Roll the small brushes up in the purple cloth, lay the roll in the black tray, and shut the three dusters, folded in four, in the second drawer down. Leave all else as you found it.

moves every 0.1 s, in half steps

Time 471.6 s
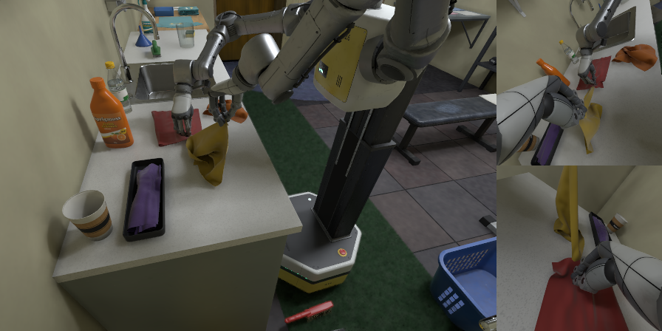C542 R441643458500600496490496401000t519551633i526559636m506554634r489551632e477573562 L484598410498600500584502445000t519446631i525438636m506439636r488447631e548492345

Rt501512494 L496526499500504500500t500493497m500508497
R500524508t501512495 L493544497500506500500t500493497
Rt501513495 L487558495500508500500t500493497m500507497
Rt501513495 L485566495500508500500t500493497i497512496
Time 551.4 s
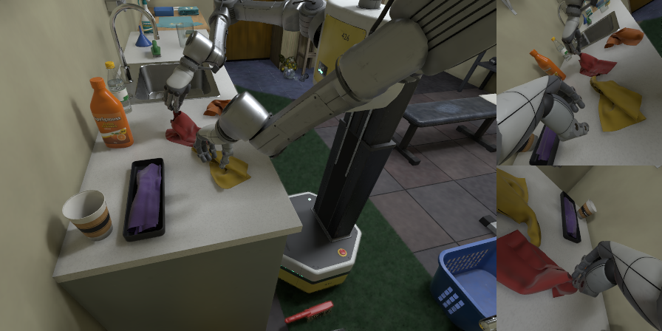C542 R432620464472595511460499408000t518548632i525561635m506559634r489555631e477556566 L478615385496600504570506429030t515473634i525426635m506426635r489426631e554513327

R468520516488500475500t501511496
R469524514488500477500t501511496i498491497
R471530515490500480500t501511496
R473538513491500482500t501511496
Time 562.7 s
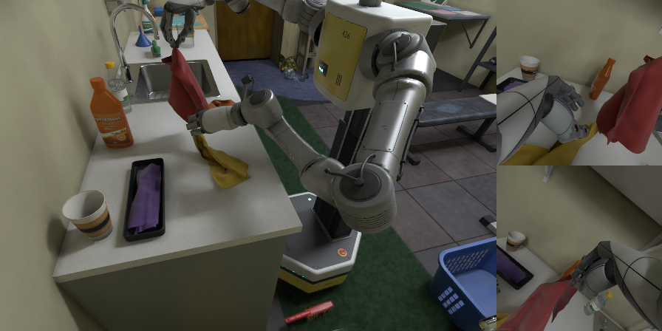C542 R443559454471595488412469463000t518548633i525560635m506558635r489554631e477529559 L463607423458558570586501550039t514477634i525422635m506421635r489421631e553588326

Rt501512495
Rt501512495
Rt501512495
Rt501512495
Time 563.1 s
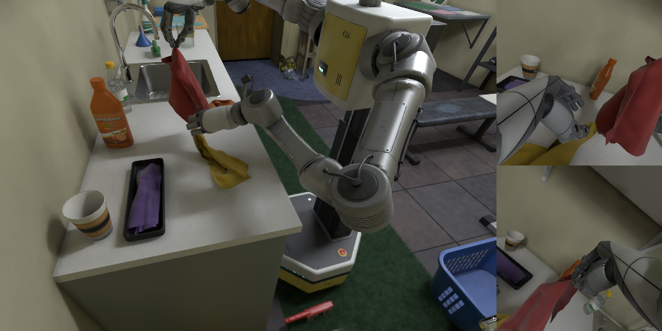C542 R443559454471595489412469463000t518548633i525560635m506558635r489554631e477529559 L463607423458558570586501551039t514477634i525422635m506421635r489421631e552589326

Rt501512495
Rt501512495
Rt501512495
Rt501512495
Rt501512495
Rt501512495
Rt501512495
Rt501512495
Rt501512495
Rt501512495
Rt501512495
Rt501512495 L504500503t500498500i500503500m500503500r500503500
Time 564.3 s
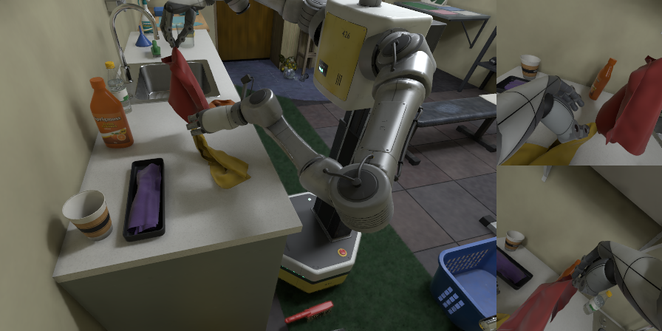C542 R443559454471595489412469463000t518548633i525560635m506558635r489554631e477529559 L463607423458558570586501551039t514477634i525422635m506422635r489421631e552589326

Rt501512495 L506500509t500497500i500502500m500501500
Rt501512495 L509500516500498502500t500500501i500501500r500501500
Rt501512495 L512498525500494502500t500500501i500501500m501500500r500501500e477506516
Rt501512495 L513498529500492500500t500493499i499505499m500503499
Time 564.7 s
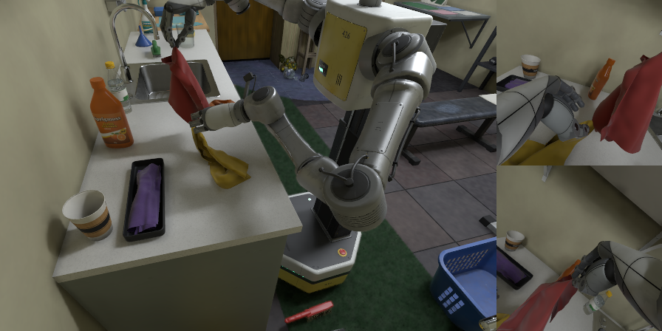C542 R443559454471595489412469463000t518548633i525560635m506558635r489554631e477529559 L465607426455557569584501554036t514475635i525424635m507423635r489423631e550590328

Rt501512495 L514498531500492500500t500498500i500501500m500502500
Rt501512495 L514500531500494500500
Rt501512495 L514500531500494500500
Rt501512495 L514498531500494500500
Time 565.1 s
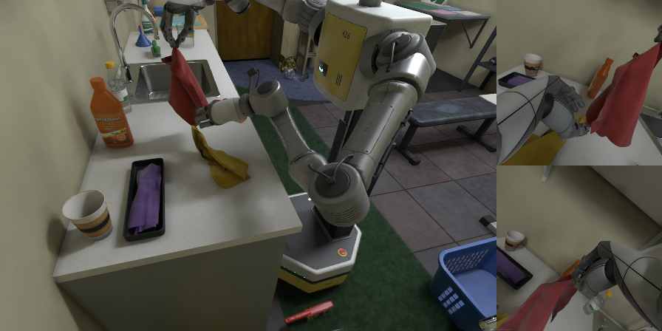C542 R443559454471595489412469463000t518548633i525560635m506558635r489554631e477529559 L467606433452557567582501558032t515473634i525425635m506425635r489424631e545595334

Rt501512495 L512500531500492500500
Rt501512495 L506504530
Rt501512495 L501508527500496502500e475508526
Rt501512495 L495512524
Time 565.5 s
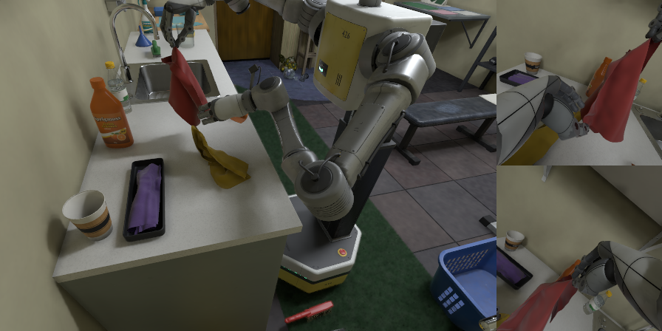C542 R443559454471595489412469463000t518548633i525560635m506558635r489554631e477529559 L467607438449557565579502561032t515473635i525425635m506425635r489424631e540599340

Rt501512495 L492516523500500500500
Rt501512495 L488518520
Rt501512495 L486518520
Rt501512495 L488518518
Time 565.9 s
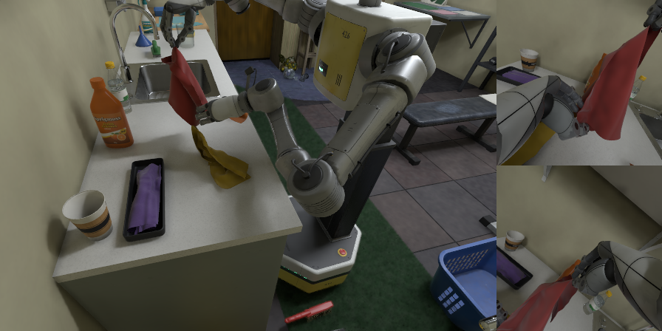C542 R443559454471595489412469463000t518548633i525560635m506558635r489554631e477529559 L464611443450557565580501561032t515473635i525425635m506425635r489424631e537601344

Rt501512495 L491514515
Rt501512495 L494510509
Rt501512495
Rt501512495
Rt501512495
Rt501512495
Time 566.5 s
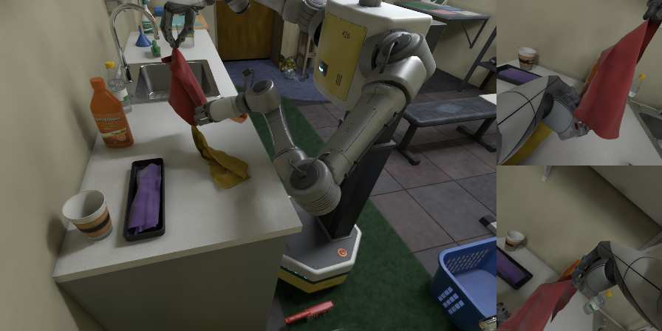C542 R443559454471595489412469463000t518548633i525560635m506558635r489554631e477529559 L463612445450557565580501561032t515473635i525425635m506425635r489424631e536603347

Rt501512495 L502502500
Rt501512495
Rt501512495 L502504502
Rt501512495 L499504504
Rt501512495 L500504502500498500500e491492502
Rt501512495
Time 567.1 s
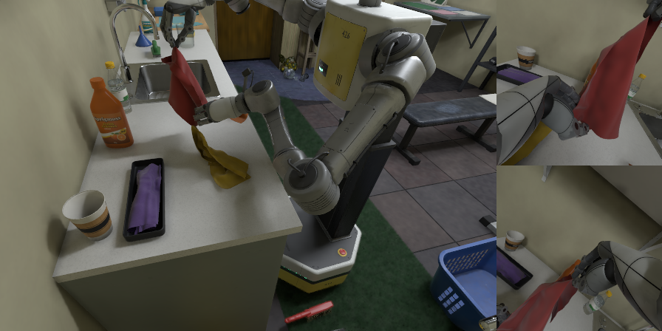C542 R443559454471595489412469463000t518548633i525560635m506558635r489554631e477529559 L463613445449557565579501561032t515473635i525425635m506425635r489424631e536603347

Rt501512495
Rt501512495
Rt501512495
Rt501512495
Rt501512495
Rt501512495 L504500499
Rt501512495
Rt501512495
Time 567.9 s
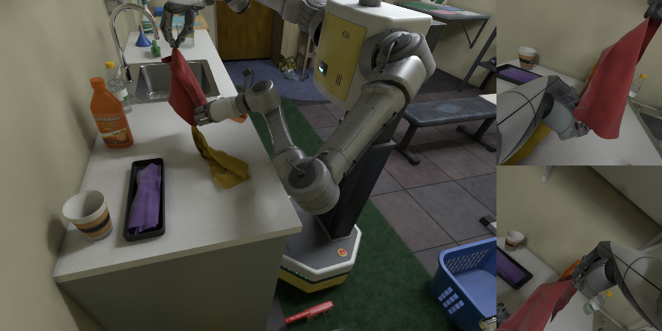C542 R443559454471595489412469463000t518548633i525560635m506558635r489554631e477529559 L463613445449557564579501561032t515473635i525425635m506425635r489424631e536603347

Rt501512495
Rt501512495
Rt501512495 Lt501497500i500503500m500503500r500503500
Rt501512495 Lt501494500i500505500m500505500r500505500
Rt501512495 Li500505500m500505500r500505500
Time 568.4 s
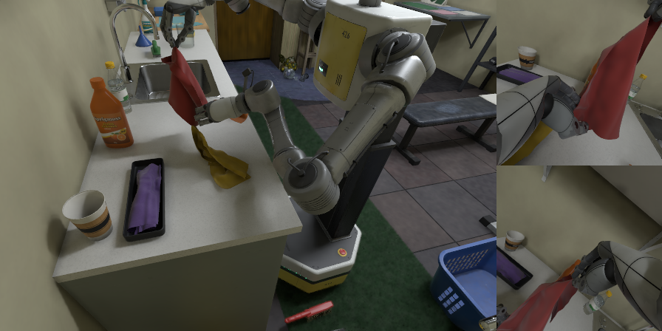C542 R443559454471595489412469463000t518548633i525560635m506558635r489554631e477529559 L463613445449557564579501561025t515470635i525428635m506428635r489428631e536603347

Rt501512495 Lt501495500i500505500m500505500r500505500
Rt501512495 Lt501495500i500505500m500505500r500505500
Rt501512495 Lt501495500i500505500m500505500r500505500
Rt501512495 Lt501495500i500505500m500505500r500505500
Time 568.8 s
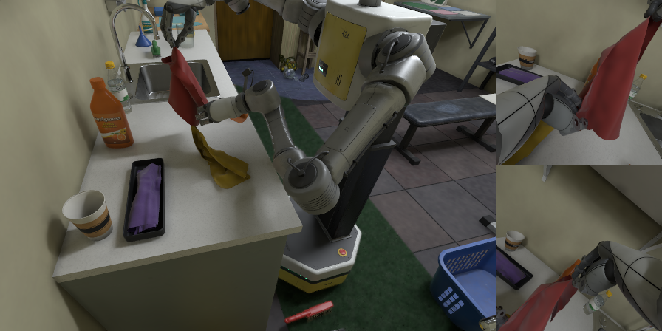C542 R443559454471595489412469463000t518548633i525560635m506558635r489554631e477529559 L463613445449557564579501561013t516463635i525434636m506434635r489434631e536603347

Rt501512495 Lt501495500i500505500m500505500r500505500
Rt501512495 Lt501495500i500505500m500505500r500505500
Rt501512495 Lt501495500i500506500m500505500r500505500
Rt501512495 Lt501495500i500506500m500505500r500505500
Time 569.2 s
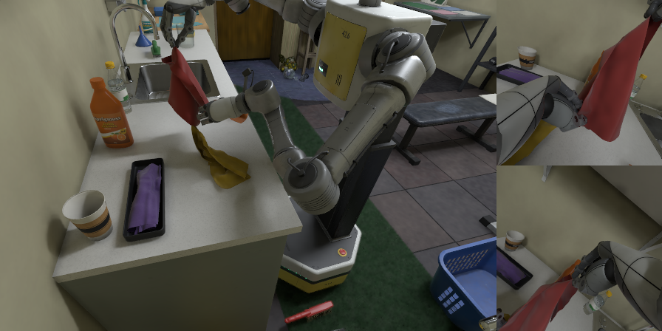C542 R443559454471595489412469463000t518548633i525560635m506558635r489554631e477529559 L463613445449557564579501561001t517458635i525441636m506441635r489440631e536603347

Rt501512495 Lt501495500i500506500m500505500r500505500
Rt501512495 Lt501495500i500506499m500505500r500505500
Rt501512495 Lt501493499i499507498m500506499r500505500
Rt501512495 Lt501494499i499504499m500502499r500505500
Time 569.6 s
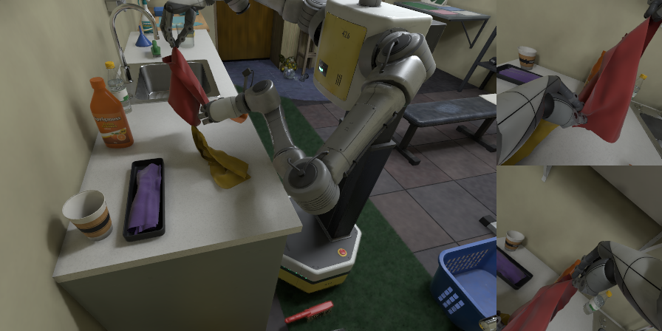C542 R443559454471595489412469463000t518548633i525560635m506558635r489554631e477529559 L463613445449557564579501561000t517457636i526444636m507444637r489446632e536603347

Rt501512495 Lt502487496i497508498m500504498
Rt501512495 Lt502480493i497512496m499506497
Rt501512495 Lt503478491i497513495m499507496
Rt501512495 Lt503478492
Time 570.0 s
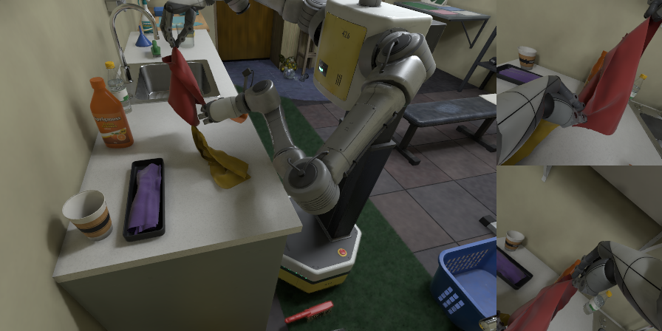C542 R443559454471595489412469463000t518548633i525560635m506558635r489554631e477529559 L463613445449557564579501561000t517455635i527445636m506444636r489449632e536603347

Rt501512495 Lt502479492
Rt501512495 Lt502479492
Rt501512495 Lt502479492
Rt501512495 Lt502479492
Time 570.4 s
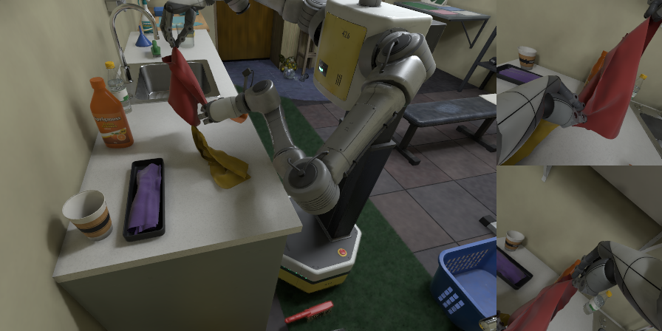C542 R443559454471595489412469463000t518548633i525560635m506558635r489554631e477529559 L463613445449557564579501561000t517455635i527445636m506444636r489449632e536603347

Rt501512495 Lt502479492
Rt501512495 Lt502479492
Rt501512495 Lt502479492
Rt501512495 Lt502479492
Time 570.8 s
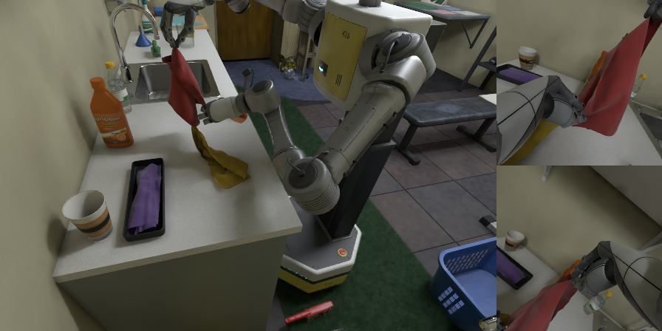C542 R443559454471595489412469463000t518548633i525560635m506558635r489554631e477529559 L463613445449557564579501561000t517455635i527445636m506444636r489449632e536603347

Rt501512495 Lt502479492
Rt501512495 Lt502479492
Rt501512495 Lt502479492
R501506504498498498500t501512495 L502494498498502498500t502479492
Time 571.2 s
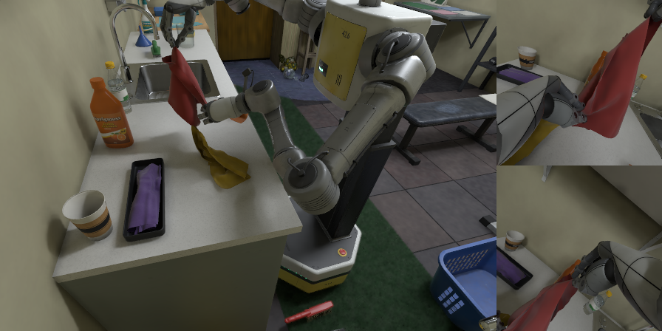C542 R443559454471595488412469463000t518548633i525560635m506558635r489554631e477529559 L463613445449558564579501561000t517455635i527445636m506444636r489449632e536603347

R498512512495498495500t501512495 L501484494496502497500t502479492
R492522521491496492500t501512495e516510534 L502468488491502494500t502479492
R489530526488494489500t501512495 L503458484487502491500t502479492
R486534532486492487500t501512495 L503452482485504491500t502479492e470430484
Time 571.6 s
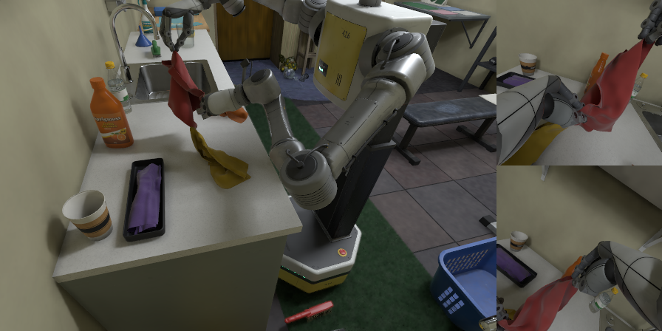C542 R441564459478596481412472462000t518548633i525560635m506558635r489554631e480531566 L463606442453564561580501560000t517455635i527445636m506444636r489449632e532596345

R486536532487492485500t501512495 L503450482486504489500t502479492e470424484
R486536530487492485500t501512495 L503450482484504489500t502479492e472424486
R484536530487492485500t501512495 L502450480484504489500t502479492e476426489
R486536530487492485500t501512495 L504450480486504489500t502479492e480424490
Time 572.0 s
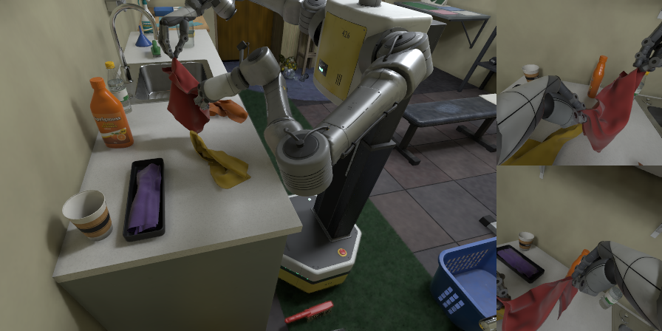C542 R438571465490595471411478459000t518548633i525560635m506558635r489554631e486536576 L463596438461574555582501557000t517455635i527445636m506444636r489449632e527582342

R486536530486494487500t501512495 L502450480485504491500t502479492e481422492
R489536526486494487500t501512495 L503450484483504491500t502479492
R492540521487492485500t501512495 L503450486483504491500t502479492
R498542512485492485500t501512495 L502450492483502493500t502479492
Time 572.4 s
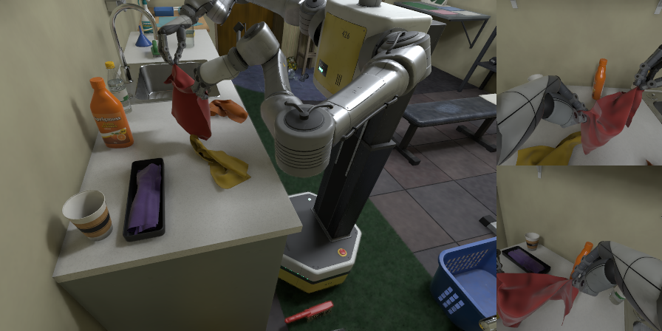C542 R436579469502592462412484456000t518548633i525560635m506558635r489554631e491539583 L464585435467582547584502555000t518455635i527445636m506444636r489449632e524567341

R504546501483494482500t501512495 L500450500482502497500t502479492
R510546492481494482500t501512495 L499450504480500500500t502479492
R513548486479494482500t501512495 L498450508480500500500t502479492e472432527
R515550485481494482500t501512495 L498450510480502500500t502479492e476430528
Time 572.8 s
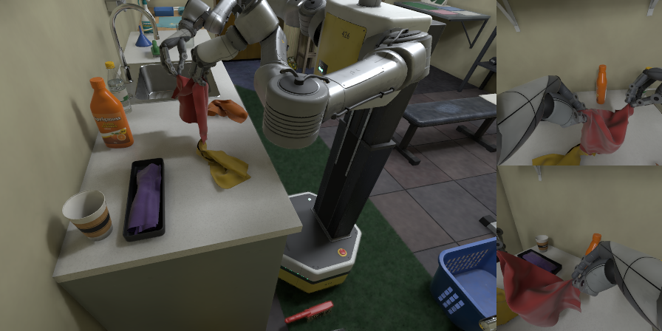C542 R438589467516585450412489454000t518548633i525560635m506558635r489554631e492545585 L463575436468588536584509554000t518455635i527445636m506444636r489449632e519555345

R515550485481492482500t501512495 L498450510480502500500t502479492e479434526
R516550483481492482500t501512495 L498450508480500500500t502479492e480438529
R516550483481494482500t501512495 L498452508480500500500t502480492e484436531
R513544484483494482500t501512495 L499458506482502501500t502480492e489444526
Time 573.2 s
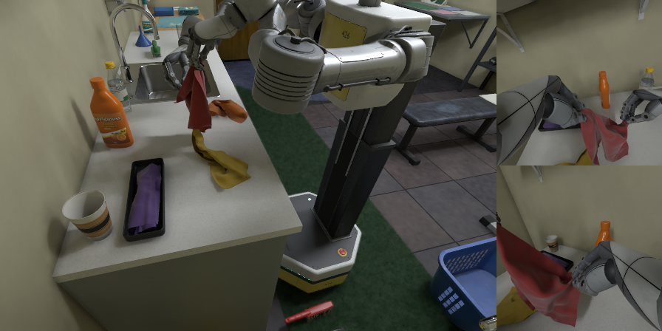C542 R441599464529575440413494450000t518548633i525560635m506558635r489554631e491551584 L462565437468592523584517551000t518455635i527445636m506444636r489449632e514542352

R511532488488496488500t501512495 L499468504485502501500t502480492e496446520
R508518491493498495500t501512495 L502480502492500500500t502480492e500458510
Rt501512495 Lt502480492e501480504
Rt501512495 Lt502480492
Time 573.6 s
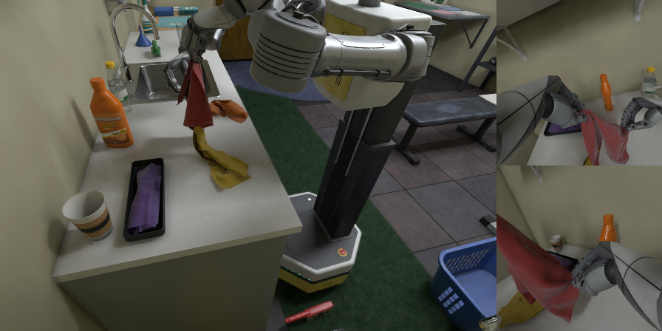C542 R442602462534570437414496449000t518548633i525560635m506558635r489554631e490553583 L462562438468593518585519550000t518455635i527445636m506444636r489449632e514534354

Rt501512495 Lt502480492
Rt501512495 Lt502480492
Rt501512495 Lt502480492
Rt501512495 Lt502480492
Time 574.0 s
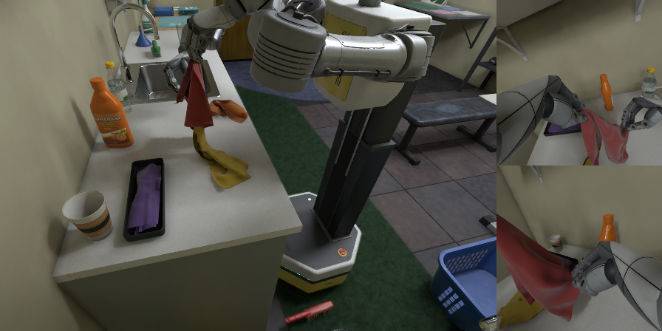C542 R442602462534571438414496449000t518548633i525560635m506558635r489554631e490553583 L461562437468593518585519550000t518455635i527445636m506444636r489449632e514534354

Rt501512495 Lt502480492
Rt501512495 Lt502480492
Rt501512495 Lt502480492
Rt501512495 Lt502480492
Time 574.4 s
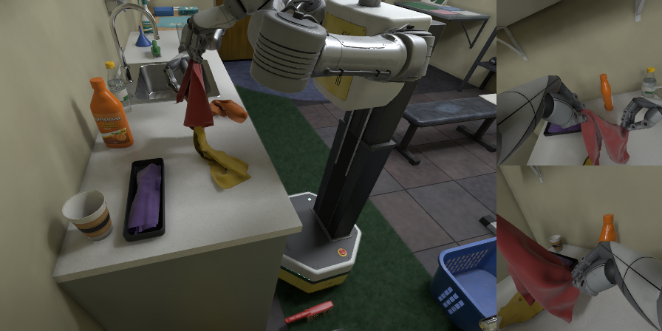C542 R442602462533571438414496449000t518548633i525560635m506558635r489554631e490553583 L461562438468593518585519550000t518455635i527445636m506444636r489449632e514534354

R505502497t501512495 L503502496t502480492
Rt501512495 Lt502480492
Rt501512495 Lt502480492
Rt501512495 Lt502480492
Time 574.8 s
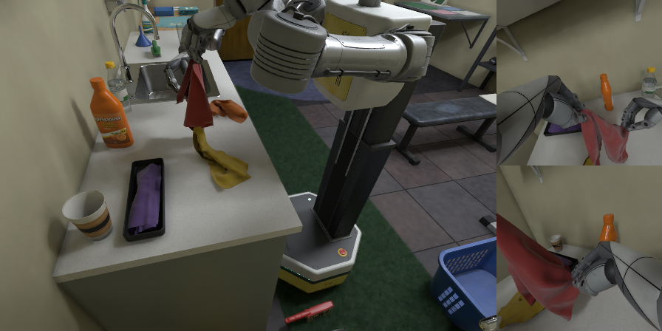C542 R442602462533571438414496449000t518548633i525560635m506558635r489554631e490553583 L461562437468593518585519550000t518455635i527445636m506444636r489449632e514534354

Rt501512495 L504500499t502480492
Rt501512495 Lt502480492
Rt501511496i498491497r500501500 Lt502480492
Rt499501498i499498498m500503499r500507501 Lt502480492
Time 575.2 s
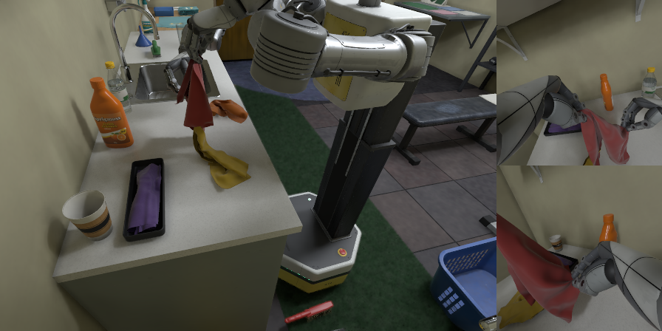C542 R442602462533571438414496449000t518548633i525560635m506558635r489555631e490553583 L461562437468593518585519550000t518455635i527445636m506444636r489449632e514534354

Rt497487501i500509500m501512501r500515501 Lt502480492
Rt496479501i500515500m500513500r500516500 Lt502480492
Rt496479502i500515501m500514501 Lt502480492
Rt498488500i500508500m500508500r500509499 Lt502480492
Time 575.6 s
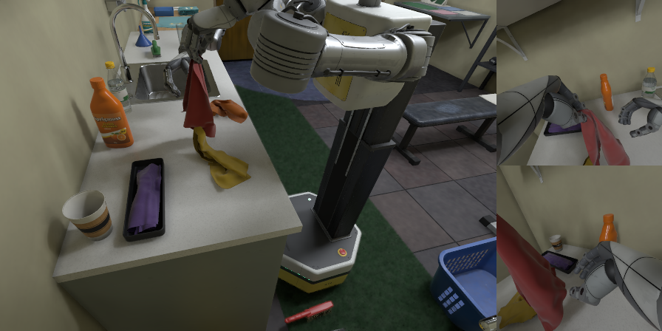C542 R442602462533571438414496449031t515527634i525575635m506573635r489571631e490553583 L461562437468593518585519550000t518455635i527445636m506444636r489449632e514534354

Rt499496500i500502500 Lt502480492
Lt502480492
Lt502480492
Lt502480492
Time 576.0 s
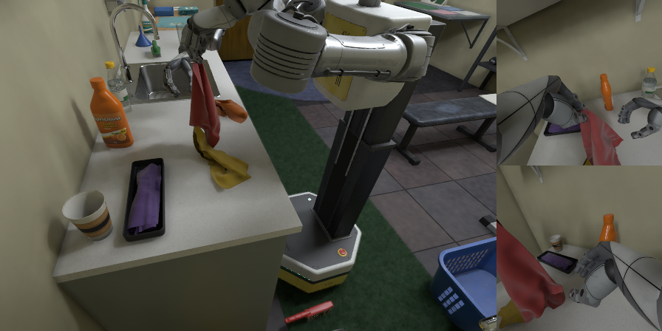C542 R442602462533571438414496449034t514525634i525576635m506576635r489576631e490553583 L461562437468593518585519550000t518455635i527445636m506444636r489449632e514534354

Lt502480492
Lt502480492
Lt502480492
Lt502480492
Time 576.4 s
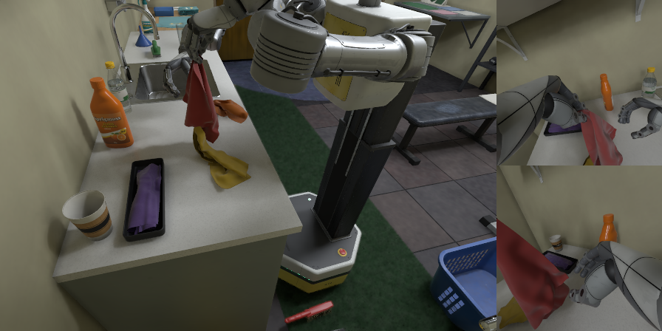C542 R442602462533571438414496449034t514525634i525576635m506576635r489576631e490553583 L461562437468593518585519550000t518455635i527445636m506444636r489449632e514534354

R502502498500498498500 Lt502480492
R495504503498496498500 Lt502480492
R488506510496494497500 Lt502480492
R479508516497492495500 Lt502480492
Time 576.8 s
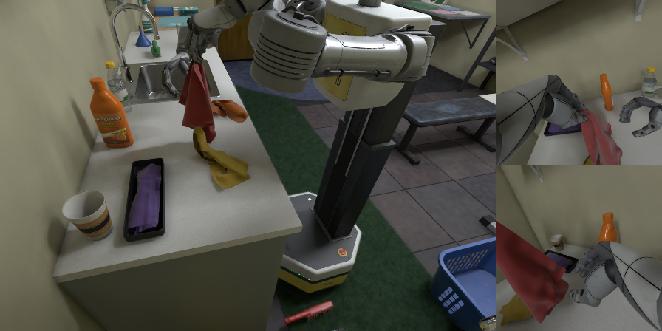C542 R440603464537569437416497446034t514525634i525576635m506576635r489576631e489551583 L461562437468593518585519550000t518455635i527445636m506444636r489449632e514534354

R476508520497490495500e490500488 Lt502480492
R476506520495488495500 Lt502480492
R478506518495488495500 Lt502480492
R485506513497490495500 Lt502480492
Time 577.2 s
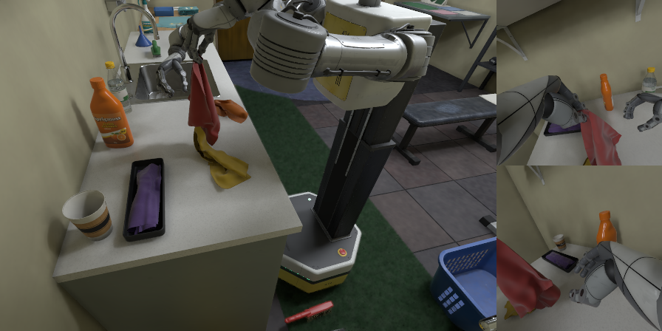C542 R434604468545565438420498440034t514525634i525576635m506576635r489576631e488555581 L461562437468593518585519550000t518455635i527445636m506444636r489449632e514534354

R490504508498494498500 Lt502480492
Lt502480492
Lt502480492
Lt502480492
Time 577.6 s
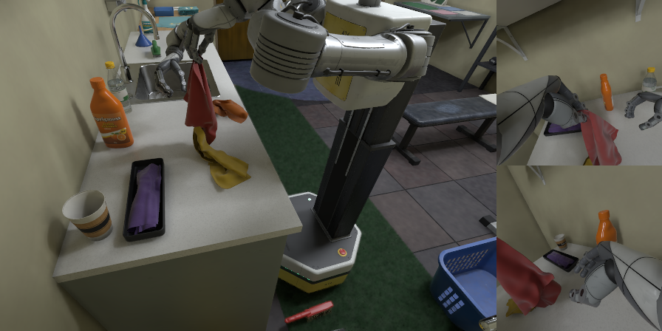C542 R433604469546564439421498438034t514525634i525576635m506576635r489576631e488558581 L462562437468593518585519550000t518455635i527445636m506444636r489449632e514534354

Lt502480492
Lt502480492
Lt502480492
Lt502480492
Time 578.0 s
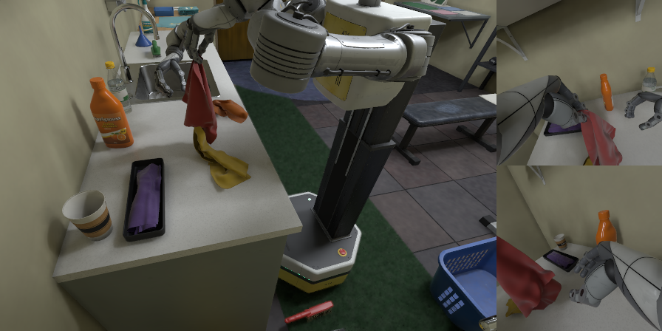C542 R433604469546564439421498438034t514525634i525576635m506576635r489576631e488558581 L461562437468593518585519550000t518455635i527445636m506444636r489449632e514534354

Lt502480492
Lt502480492
Lt502480492
Lt502480492
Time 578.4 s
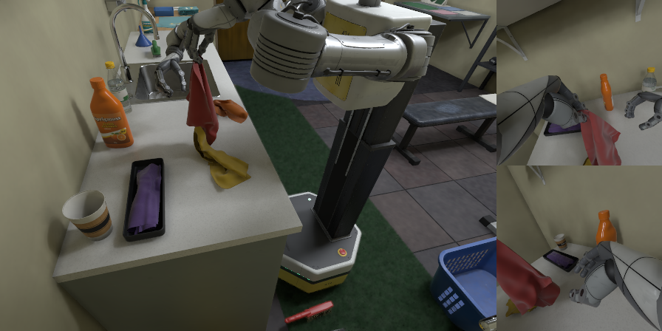C542 R433604469546564439421498438034t514525634i525576635m506576635r489576631e488558581 L461562437468593518585519550000t518455635i527445636m506444636r489449632e514534354

Lt502480492
Lt502480492
Lt502480492
Lt502480492
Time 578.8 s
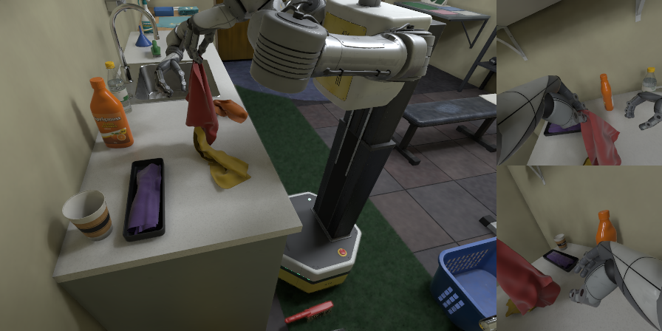C542 R433604469546564439421498438034t514525634i525576635m506576635r489576631e488558581 L461562437468593518585519550000t518455635i527445636m506444636r489449632e514534354

Lt502480492
Lt502480492
Lt502480492
Lt502480492
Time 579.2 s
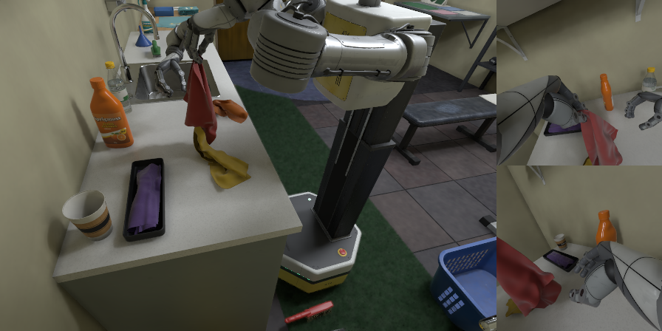C542 R433604469546564439421498438034t514525634i525576635m506576635r489576631e488558581 L461562437468593518585519550000t518455635i527445636m506444636r489449632e514534354

Lt502480492
Lt502480492
Lt502480492
Lt502480492
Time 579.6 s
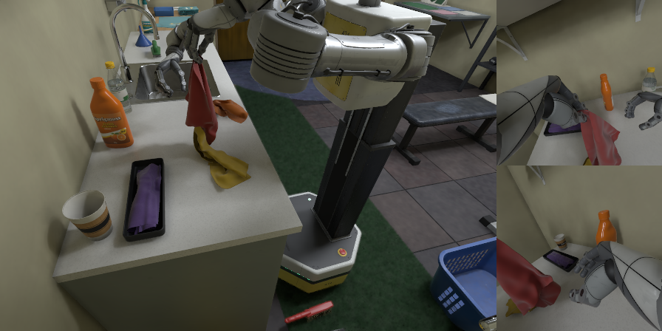C542 R433604469546564439421498438034t514525634i525576635m506576635r489576631e488558581 L461562437468593518585519550000t518455635i527445636m506444636r489449632e514534354

Lt502480492
Lt502480492
Lt502480492
R505500497500498500500 Lt502480492
R510496492498496498500 Lt502480492
R513494486497492495500 Lt502480492
